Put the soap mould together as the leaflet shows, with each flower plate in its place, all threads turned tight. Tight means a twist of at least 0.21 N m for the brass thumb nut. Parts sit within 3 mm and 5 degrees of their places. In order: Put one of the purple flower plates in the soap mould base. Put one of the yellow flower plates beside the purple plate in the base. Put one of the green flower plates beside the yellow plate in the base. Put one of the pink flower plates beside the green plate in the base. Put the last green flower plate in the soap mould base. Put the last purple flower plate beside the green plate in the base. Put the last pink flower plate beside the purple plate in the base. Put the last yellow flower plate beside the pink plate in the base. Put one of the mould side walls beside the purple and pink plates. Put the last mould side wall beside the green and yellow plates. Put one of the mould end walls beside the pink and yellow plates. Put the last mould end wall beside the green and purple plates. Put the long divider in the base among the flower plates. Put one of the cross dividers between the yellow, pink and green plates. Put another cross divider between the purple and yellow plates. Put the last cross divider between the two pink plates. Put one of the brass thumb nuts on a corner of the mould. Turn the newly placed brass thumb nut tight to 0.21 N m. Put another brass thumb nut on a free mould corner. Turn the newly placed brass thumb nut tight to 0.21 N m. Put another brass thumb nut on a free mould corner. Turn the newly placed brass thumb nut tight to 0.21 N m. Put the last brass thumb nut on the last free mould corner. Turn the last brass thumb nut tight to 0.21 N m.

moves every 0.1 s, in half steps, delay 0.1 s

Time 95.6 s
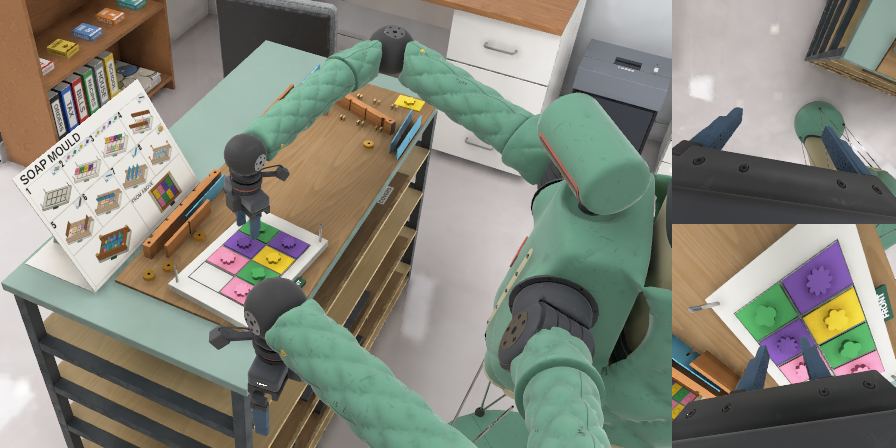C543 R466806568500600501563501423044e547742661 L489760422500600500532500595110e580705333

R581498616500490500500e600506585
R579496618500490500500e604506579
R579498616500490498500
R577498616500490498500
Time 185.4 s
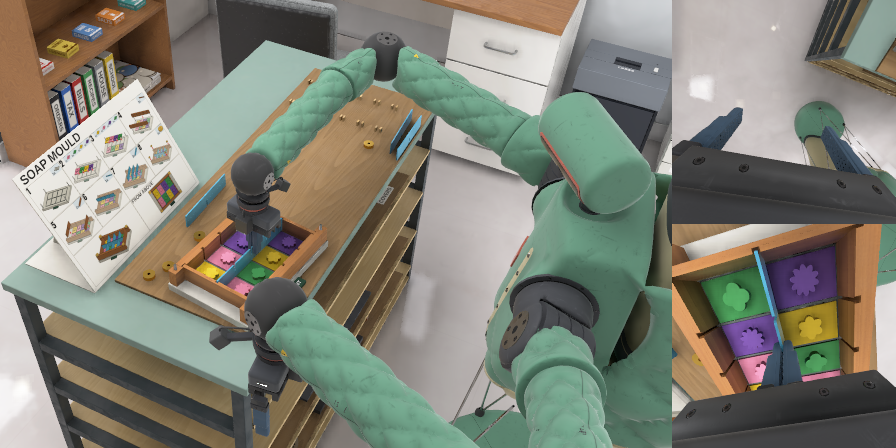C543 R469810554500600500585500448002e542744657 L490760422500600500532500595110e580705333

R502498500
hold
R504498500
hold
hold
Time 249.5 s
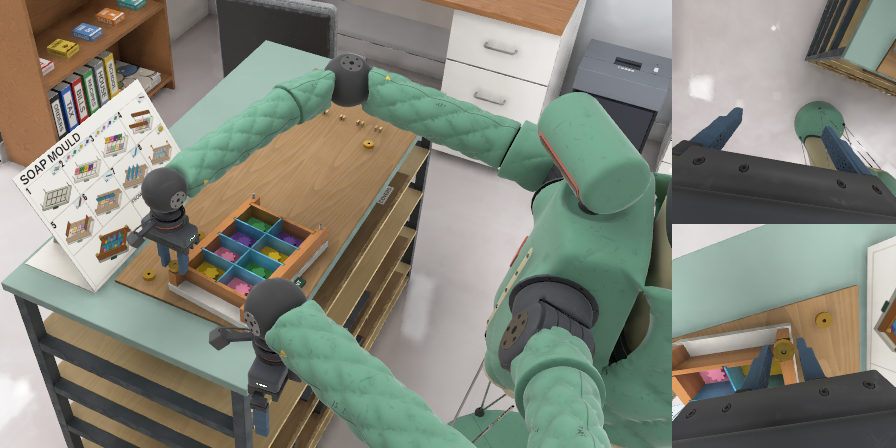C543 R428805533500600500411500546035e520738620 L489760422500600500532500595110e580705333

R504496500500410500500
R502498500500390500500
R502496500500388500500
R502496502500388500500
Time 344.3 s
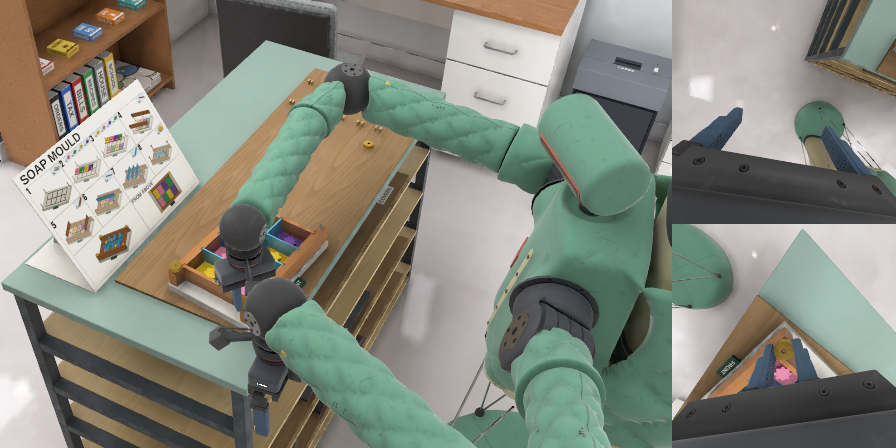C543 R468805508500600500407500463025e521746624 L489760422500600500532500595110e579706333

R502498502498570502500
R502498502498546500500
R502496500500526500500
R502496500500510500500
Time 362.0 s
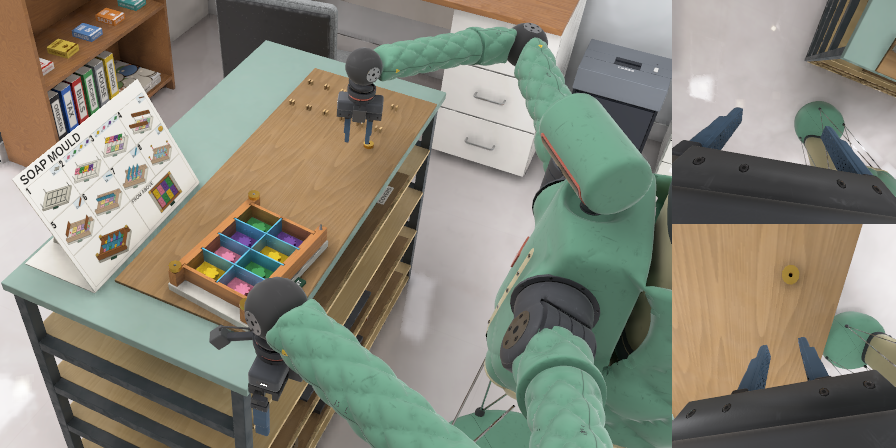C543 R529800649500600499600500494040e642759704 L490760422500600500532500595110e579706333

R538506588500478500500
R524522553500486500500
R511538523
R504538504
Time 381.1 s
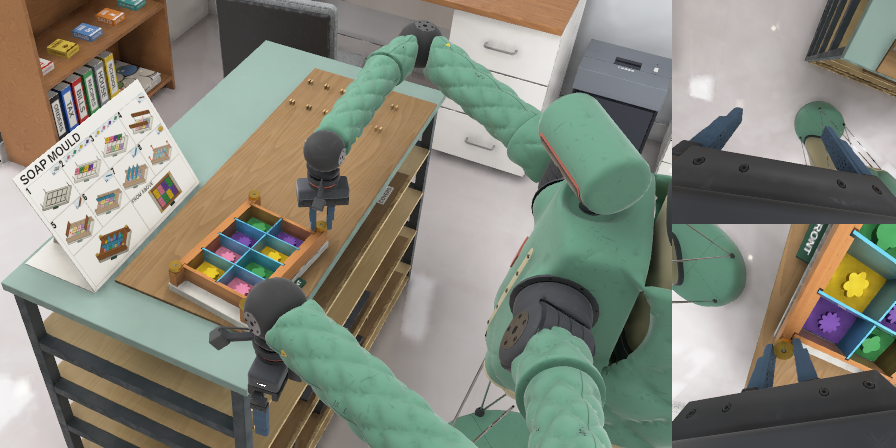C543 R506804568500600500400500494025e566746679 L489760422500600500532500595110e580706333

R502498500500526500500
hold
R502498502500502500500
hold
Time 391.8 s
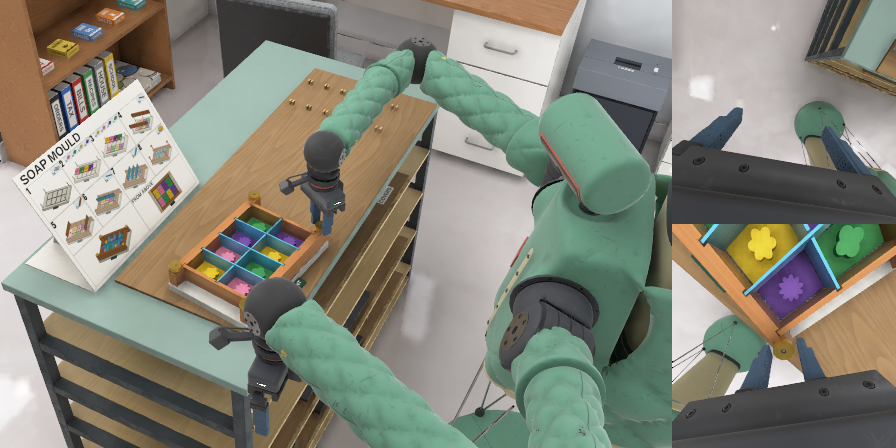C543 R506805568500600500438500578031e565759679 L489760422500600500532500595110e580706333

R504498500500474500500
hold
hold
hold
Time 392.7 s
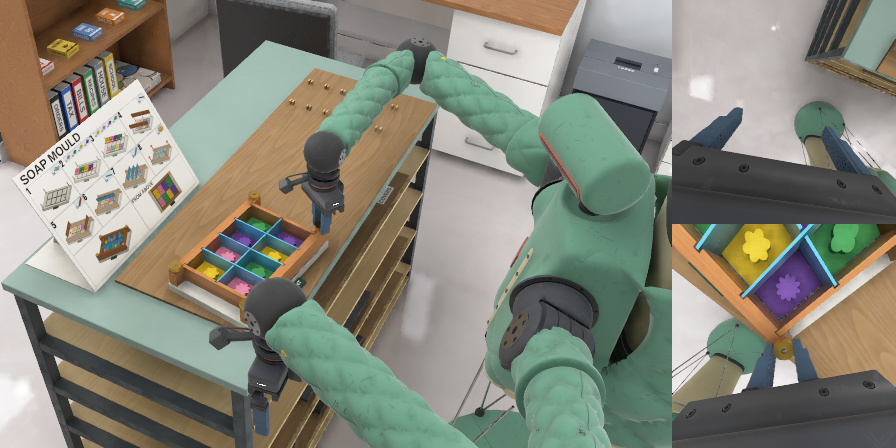C543 R506805568500600500457500590025e565759679 L489760422500600500532500595110e580706333

R504498500500616500500
R504498500500616500500e496494498
R504498500500614500500
R504498500500616502500
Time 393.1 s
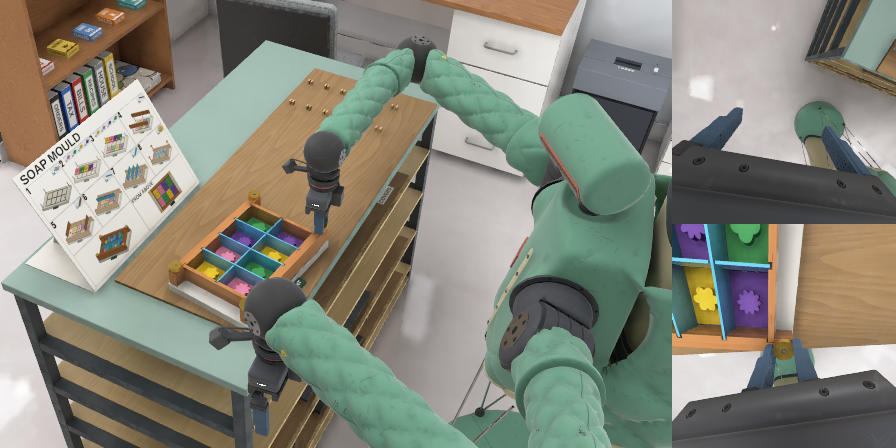C543 R506805568500600500536499593025e565758679 L489760422500600500532500595110e580706333

R504498500500614502500e496494496
R504498500500618500500
R504498500500616500500
R504498500500618502500e496490496
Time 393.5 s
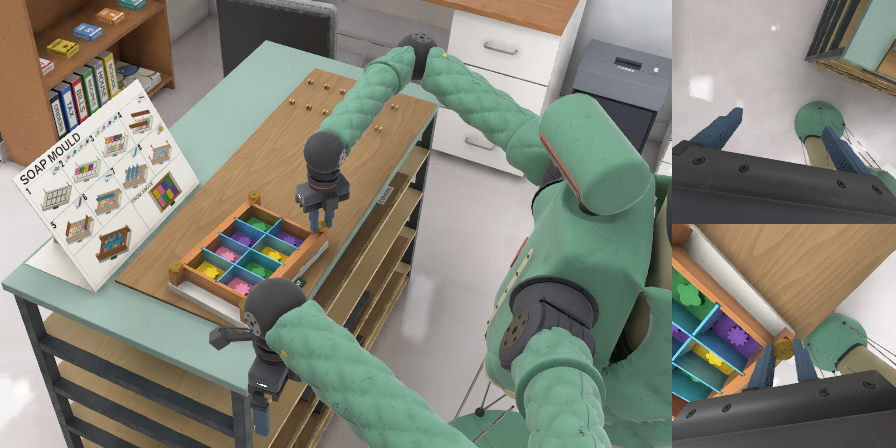C543 R506805568500600501592500538025e565756679 L489760422500600500532500595110e580706333

R502498500500616502500
R502498500500616502500
R502498500500614502500
R502498500500614502500e498494500
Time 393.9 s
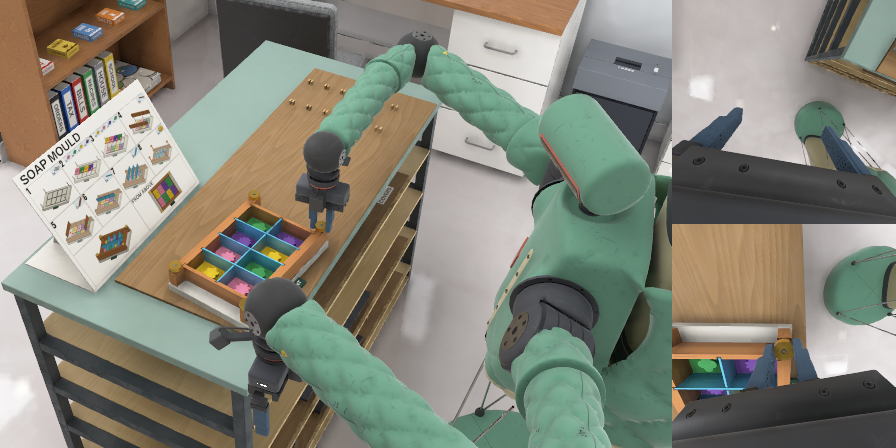C543 R506805568501600501592500460025e565754679 L489760422500600500532500595110e580706333

R502498500500616502500
R502498500500614502500e498488498
R502498500500612502500
R502498500500612502500
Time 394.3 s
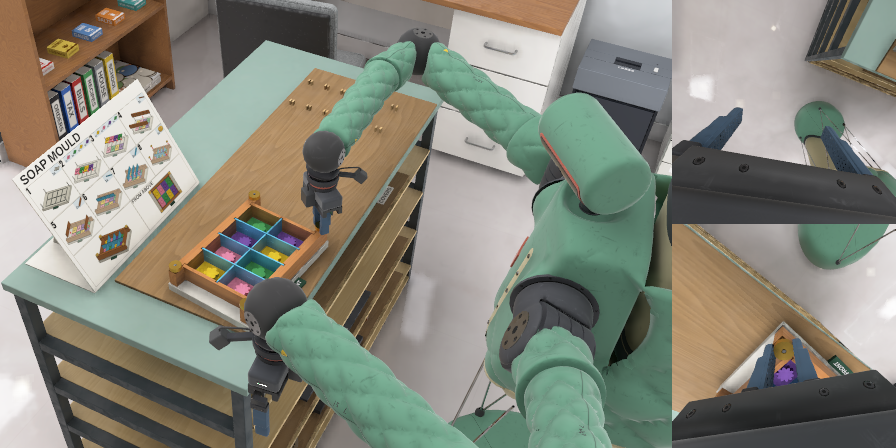C543 R506805568501600500533500406025e565752679 L489760422500600500532500595110e580706333

R502498500502612502500
R502498500502612502500e496490498
R502498500502612502500
R502498500500616502500
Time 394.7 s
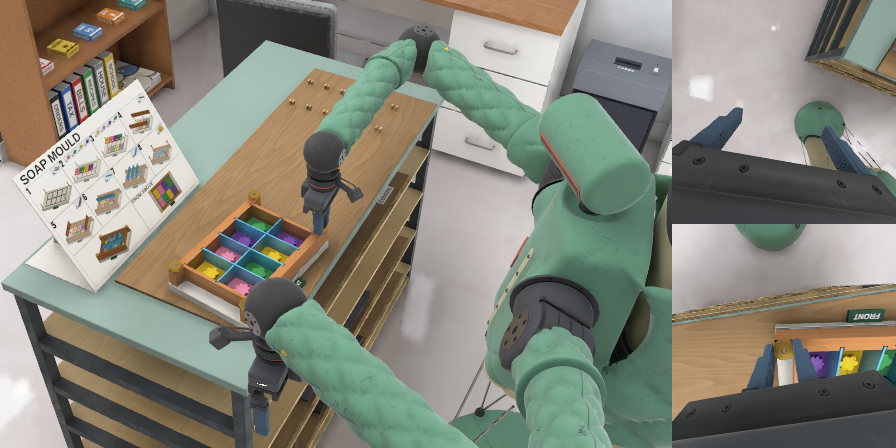C543 R506805568501600500456501410025e565751679 L489760422500600500532500595110e580706333

R504498500500616502500e500490500
R504498500500612502500
R502498500500604502500
R502498500500592500510
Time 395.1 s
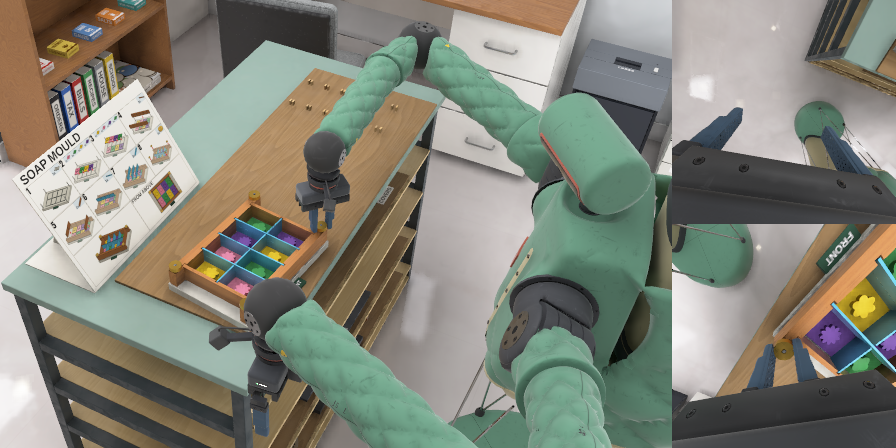C543 R506805568500600501404500471025e566748679 L489760422500600500532500595110e580706333

R502498500500570500500e496494498
R502498502500546502500
R502498502500526502500
R504498502500512500500
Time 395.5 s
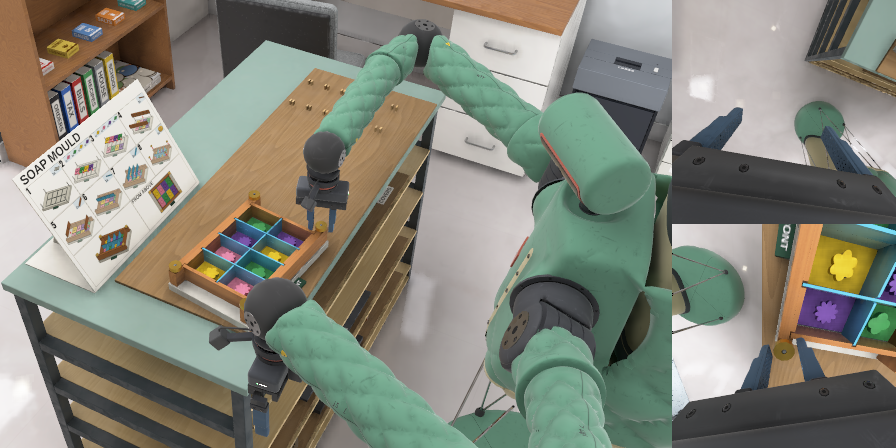C543 R506805568500600501401500515035e566746679 L489760422500600500532500595110e580706333

hold
hold
R502496500500492500500
R502496500500454500500
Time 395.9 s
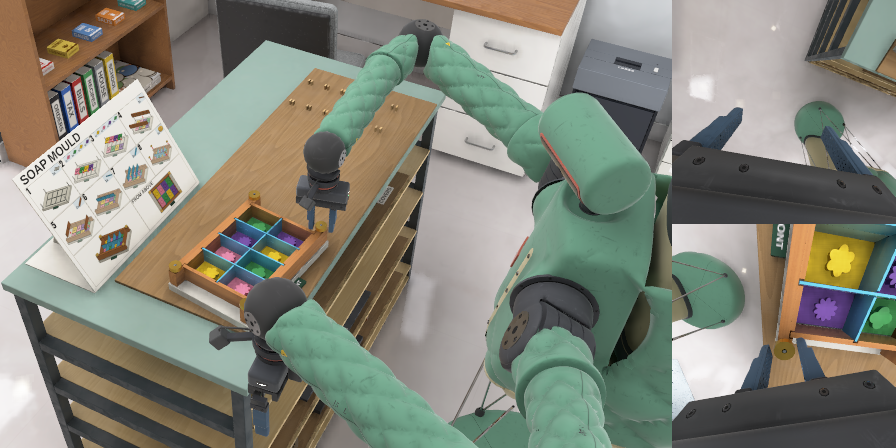C543 R506805568501600501402500517035e566746679 L489760422500600500532500595110e580706333

R502498500500414500500
R502498502500392500500e496514500
R502498502500388500500
R502498502500386500500
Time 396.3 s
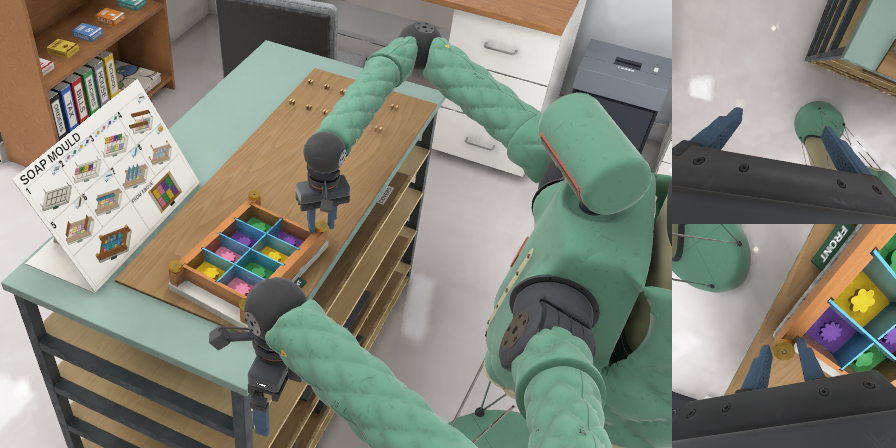C543 R506805568500600501409500459035e566748679 L489760422500600500532500595110e580706333

R504500500500384498500e494512498
R502498500500388498500
R502496500500386500500
R502496502498386500500e498514500
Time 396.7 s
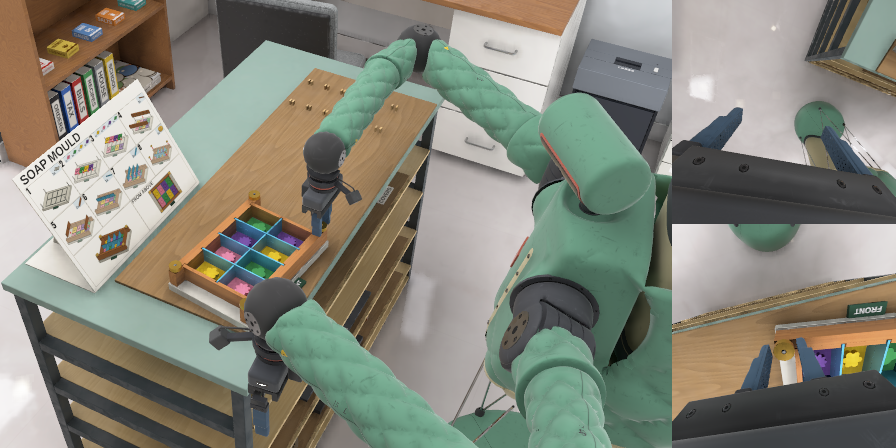C543 R506805568500600501467501406035e565750679 L489760422500600500532500595110e580706333

R504498502500386500500
R502498502500386500500
R502498500500388500500e492512494
R502498500500386498500
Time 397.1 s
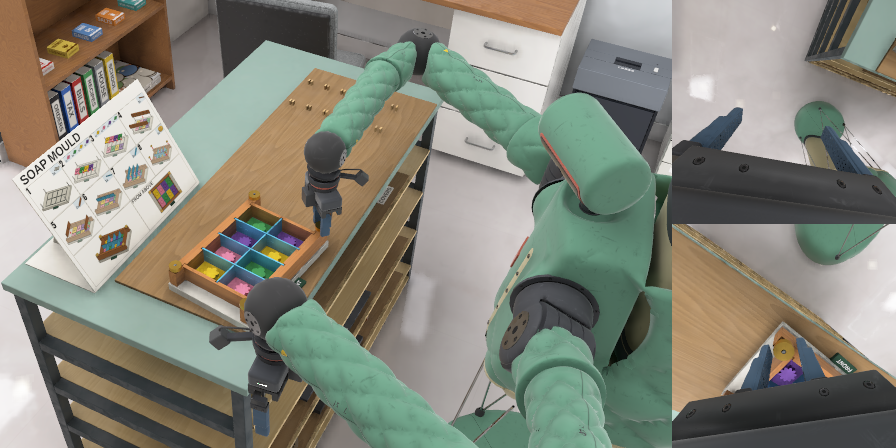C543 R506805568500600501546501411035e565752679 L489760422500600500532500595110e580706333

R502498500500386498500
R502498502500386500500e494512496
R502498502500386500500
R504496500500388500500
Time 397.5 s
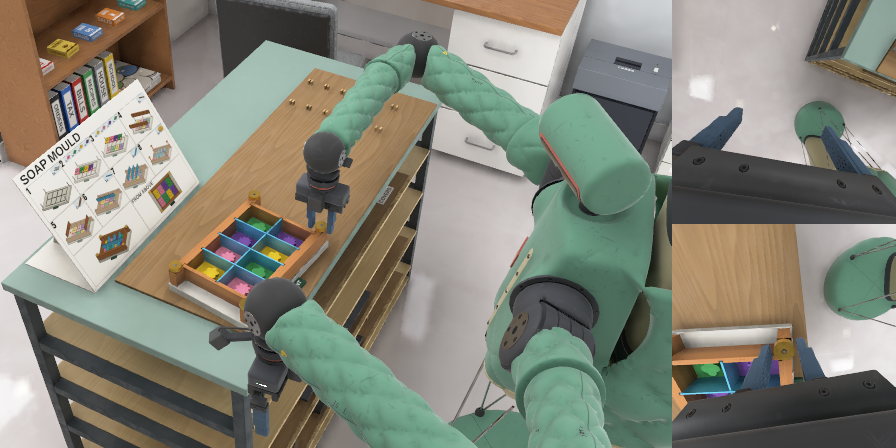C543 R506805568500600501596500472035e565754679 L489760422500600500532500595110e580706333

R504498500500386498500e496514500
R502498502500386498500
R502498502500386500500e498508500
R502498500500388500500
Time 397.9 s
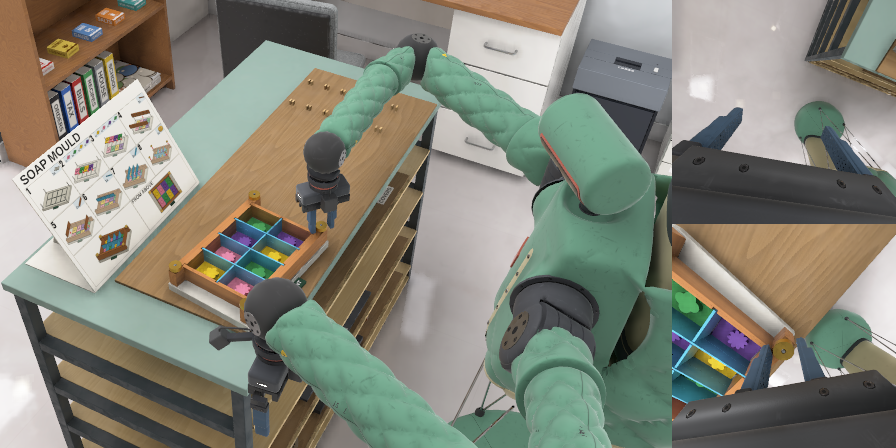C543 R506805568500600501587499550035e565756679 L489760422500600500532500595110e580706333

R502496500500384500500
R502498500500386498500e492510494
R502498502500386498500
R502498502500386500500
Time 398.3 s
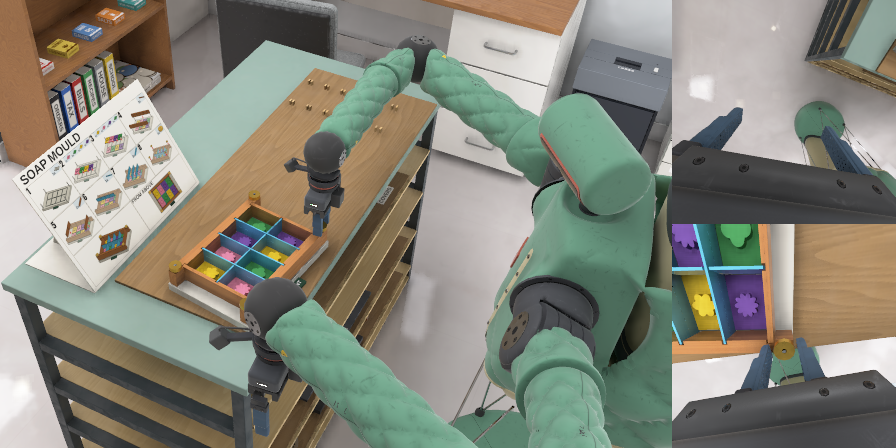C543 R506805568500600501524499597035e565758679 L489760422500600500532500595110e580706333

R502496502500386500500e496506498
R504498500500394500500
R504498500500410500493
R504500500500430498500
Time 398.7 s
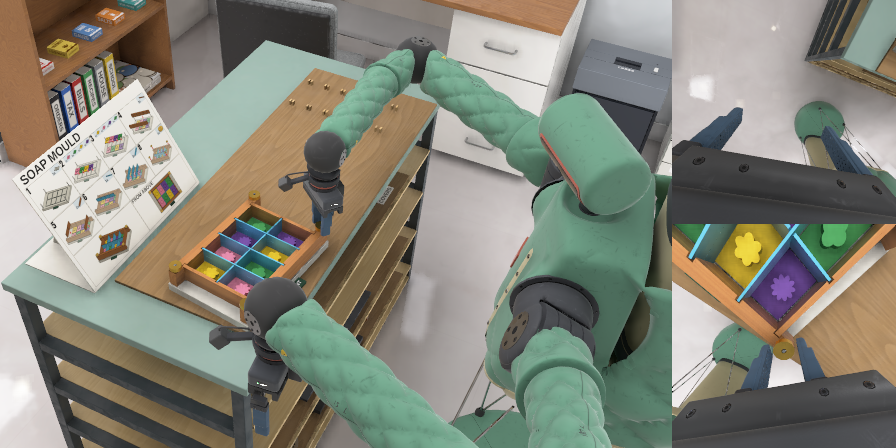C543 R506805568500600501449499586035e565759679 L489760422500600500532500595110e580706333

R502498502500452500500
R502496500500474500493
R502496500500490500500
R502496500500498500493
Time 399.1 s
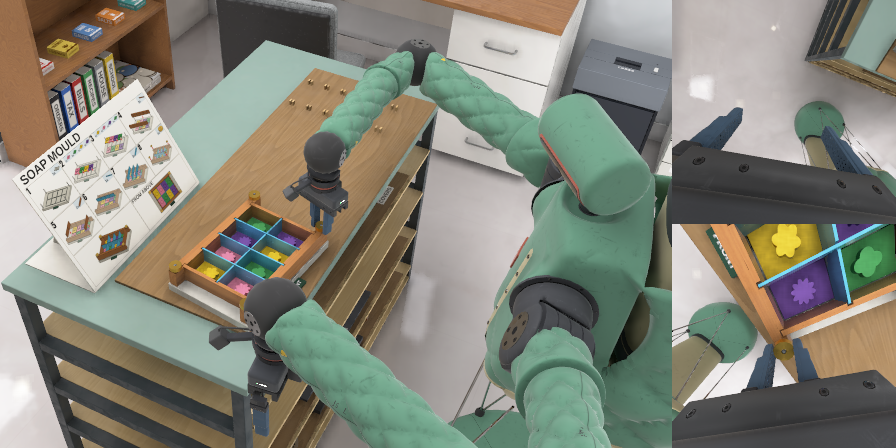C543 R506805568500600501426500567026e565760679 L489760422500600500532500595110e580706333

hold
R502496500500500500493
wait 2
R502496500500546500500e496496498
R502496500500592500500
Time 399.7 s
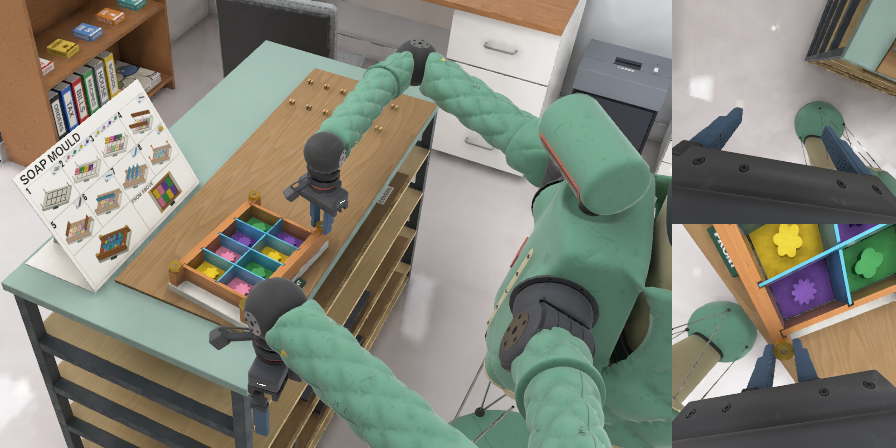C543 R506805568500600501427500568025e564760679 L489760422500600500532500595110e580706333

R502496500500612502500
R502496500500612502500e496492496
R502496500500614502500
R502496500500612502500
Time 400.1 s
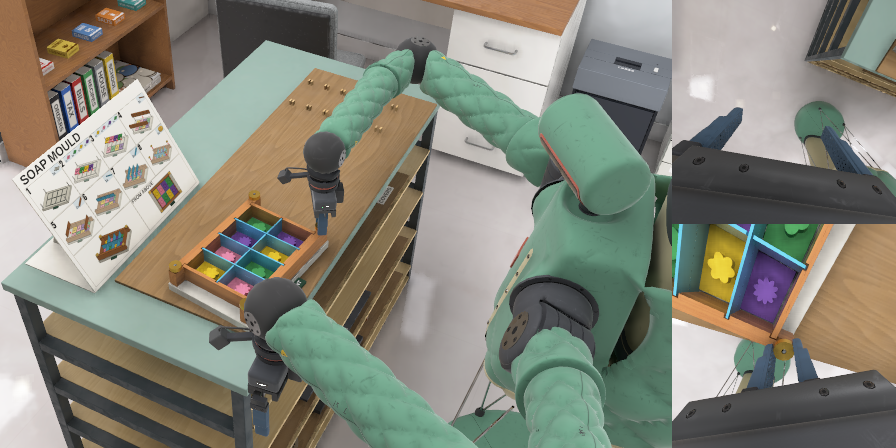C543 R506805568500600501497499600025e565759679 L489760422500600500532500595110e580706333

R502496502500614502500e496494496
R502496502500614502500
R502496502500614502500
R502496502500614502500e498490498
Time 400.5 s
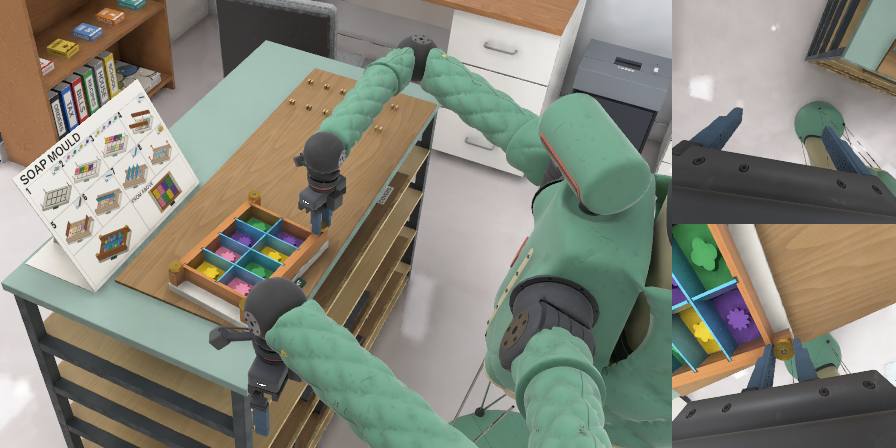C543 R506805568501600500570499572025e565757679 L489760422500600500532500595110e580706333

R502496502500616502500
R502496502500614502500
R502496502500614502500
R502496502502612502500e496492498
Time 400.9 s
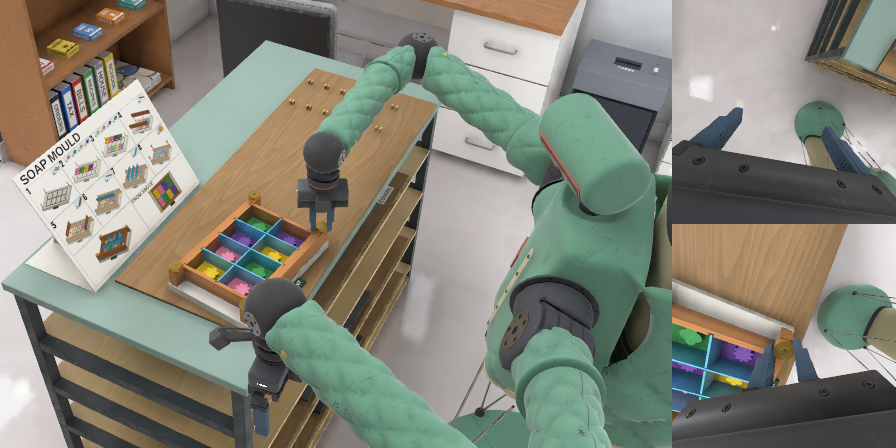C543 R506805568501600500600499498025e565755679 L489760422500600500532500595110e580706333

R502496502502614502500
R502496502502614502500
R502496502500612502500e498490498
R504496502502612502500
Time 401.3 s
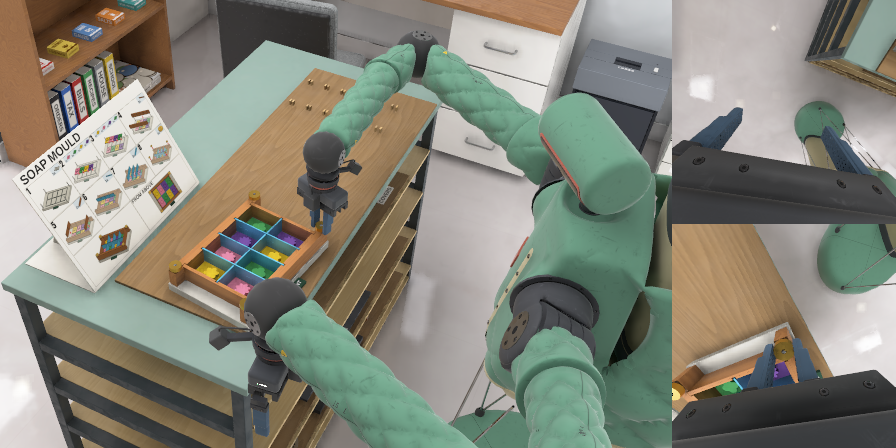C543 R506805568501600500568500426025e565754679 L489760422500600500532500595110e580706333

R504496502502616502500
R504498502502616502500e494492494
R504498500500614500500
R502498500500460500500
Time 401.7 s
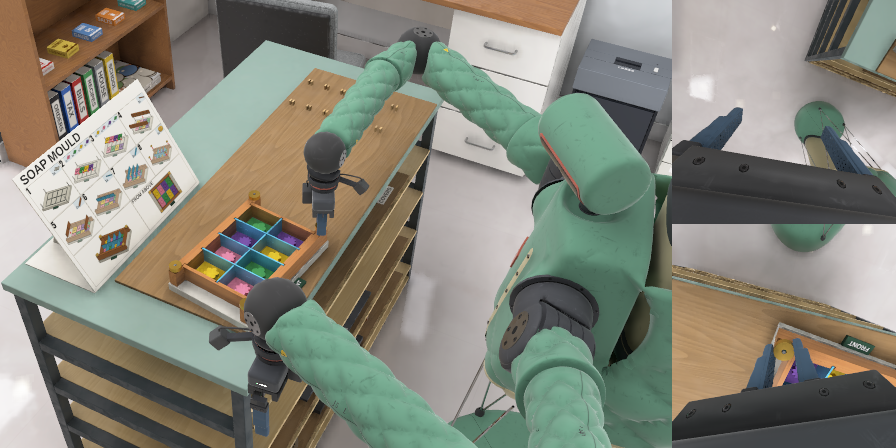C543 R506805568500600501495501400027e565752679 L489760422500600500532500595110e580706333

R500498502500416500493
hold
hold
hold
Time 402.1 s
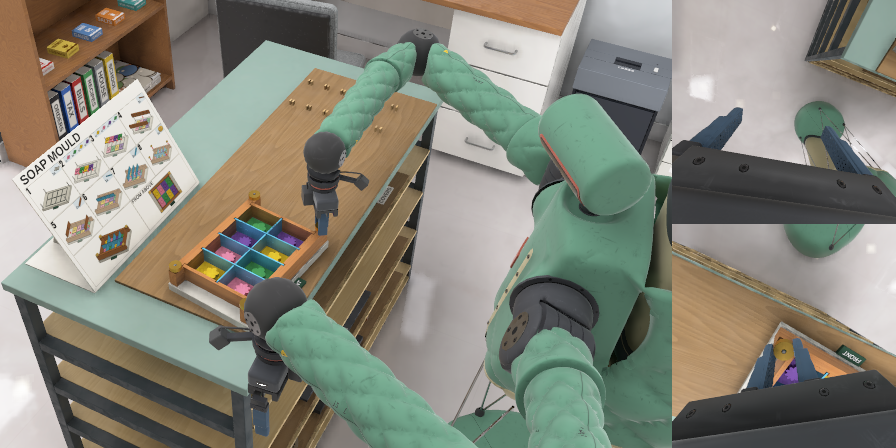C543 R506805568500600501521501402026e565753679 L489760422500600500532500595110e580706333

R504498502500500500510
hold
hold
R502496500
hold
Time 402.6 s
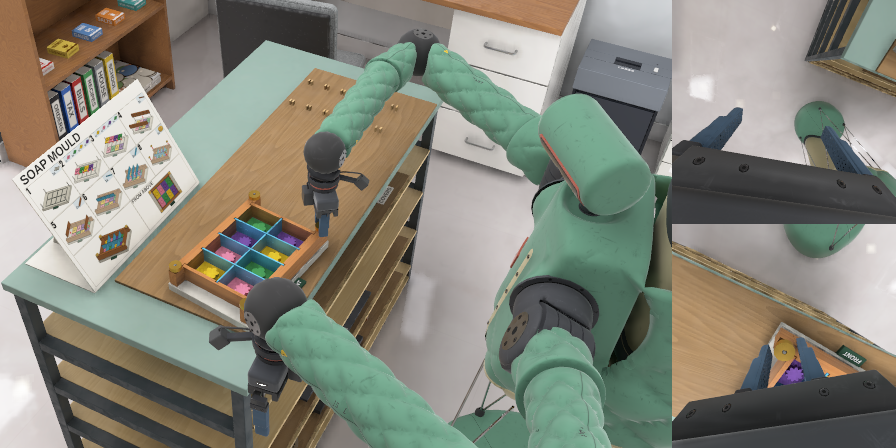C543 R506805569500600501521500402036e565753679 L489760422500600500532500595110e580706333

hold
hold
R502490502
R502478502
R502452500
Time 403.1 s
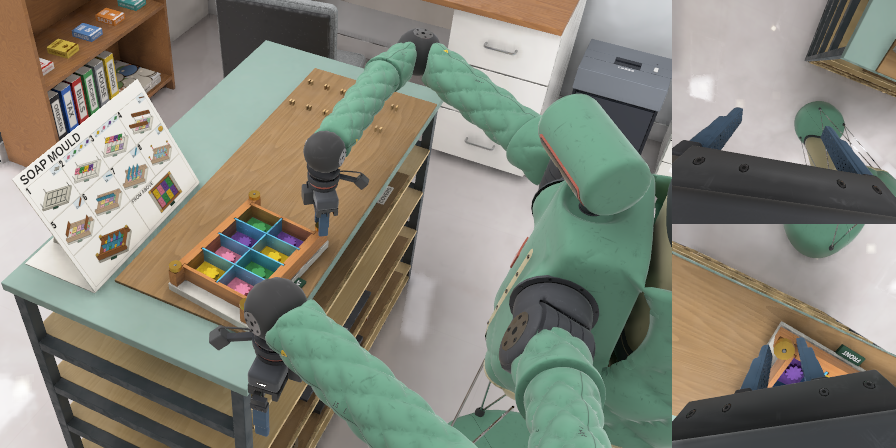C543 R506804568500600501521501402036e565753679 L489760422500600500532500595110e580706333

R506428502500500500535e500466498
R515412515e516456507
R531410531e535460520
R548434552e558478535
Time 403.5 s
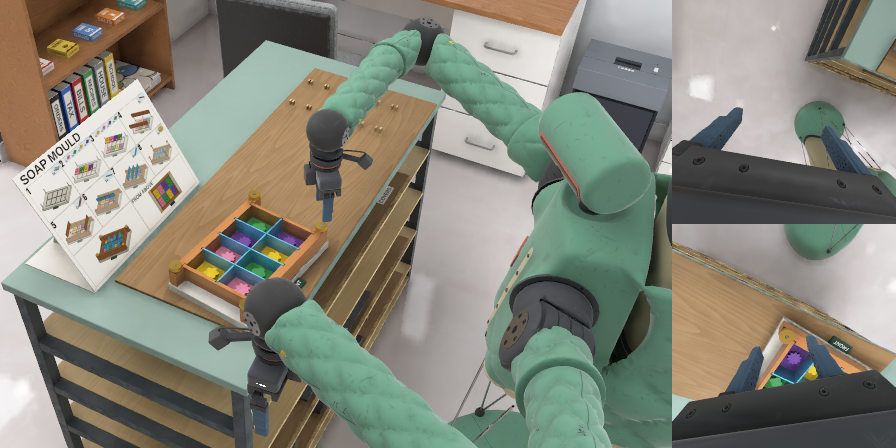C543 R507790570500600501521501402070e567746679 L489760422500600500532500595110e580706333

R559456567e574492543
R549482556e560504535
R530492533e535504520
R513498513
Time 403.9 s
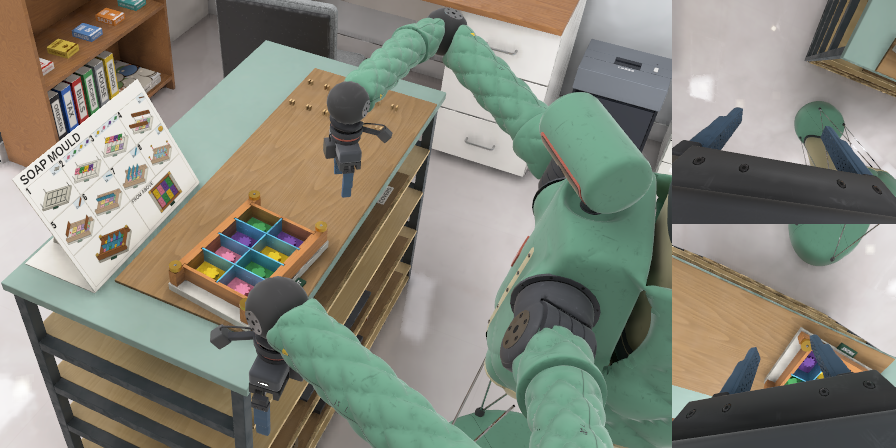C543 R517782581500600500522500402071e581743687 L490760422500600500532500595110e579706333

hold
hold
hold
hold
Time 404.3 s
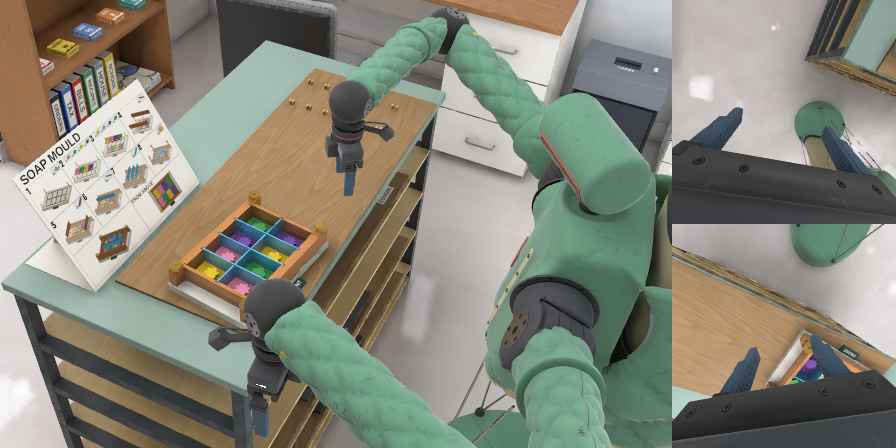C543 R518782582500600501521501402071e583743688 L489760421500600500532500595110e579706333

hold
hold
hold
hold
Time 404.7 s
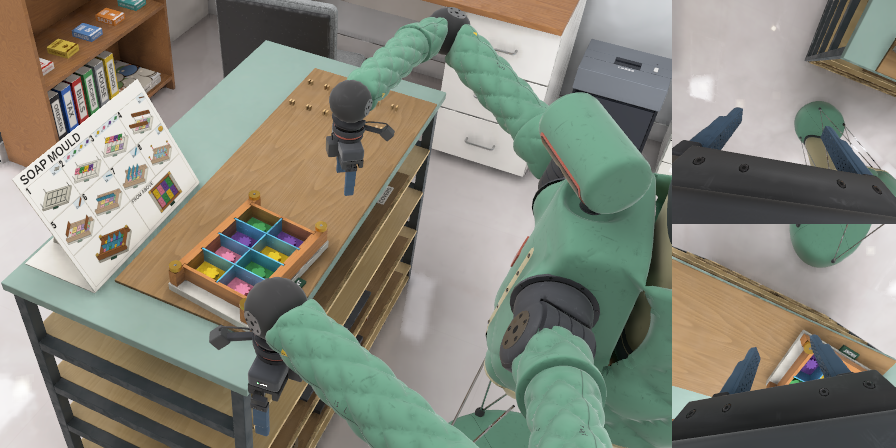C543 R518782582500600501521501402071e583743688 L489760422500600500532500595110e579706333

hold
hold
hold
hold
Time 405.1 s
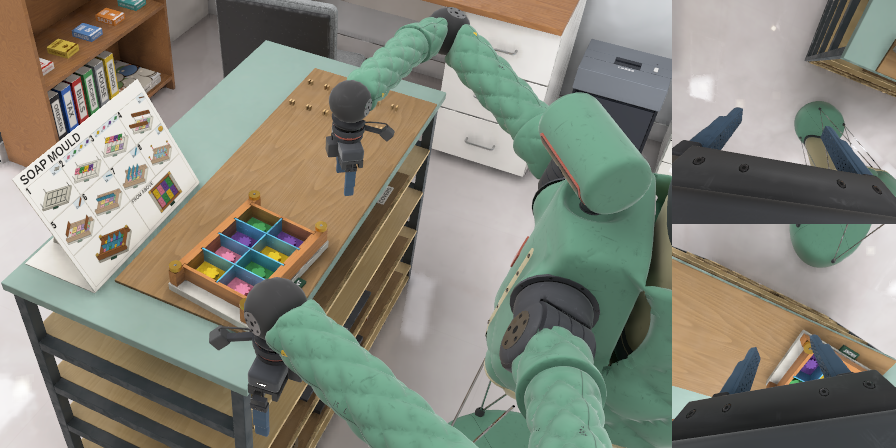C543 R518782582500600501521501402071e583743688 L489760422500600500532500595110e579706333

hold
hold
hold
hold
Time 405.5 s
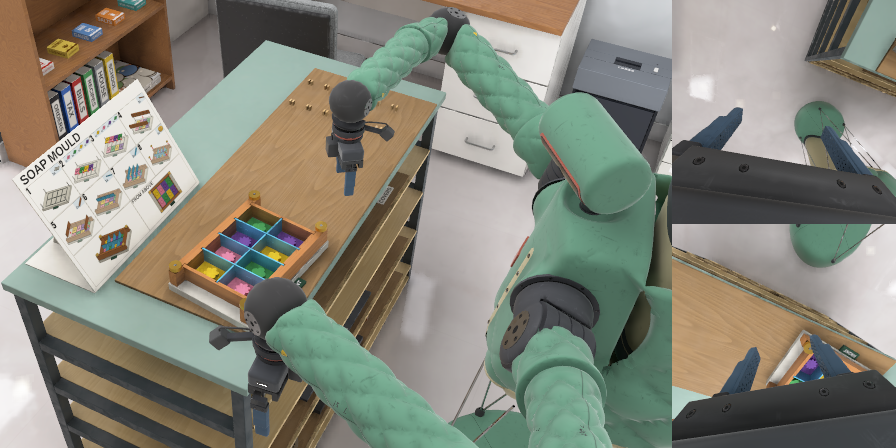C543 R518782582500600501521501402071e583743688 L489760422500600500532500595110e579706333

done
